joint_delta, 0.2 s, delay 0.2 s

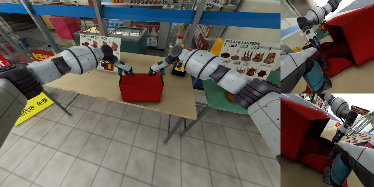R joints 100 36 -71 72 109 -68 -62, 835 -116 850, 0 9 -100, 3 100 9, 8, tips 24 37 133, 26 77 136, 9 55 92. L joints 109 35 -88 69 122 -63 -69, 838 104 846, -2 -9 -100, 2 100 -10, 6, tips 24 -39 134, 26 -77 136, 9 -55 92. Torso joints 397. Base. Head 0 48. Camera 228 0 1346, 67 0 -74, 0 -100 0

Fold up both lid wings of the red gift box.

R526442483383531381522497t500503500i500500499m500500501 L509436489378530368523501t500501500i500499500m500500500 B500500500
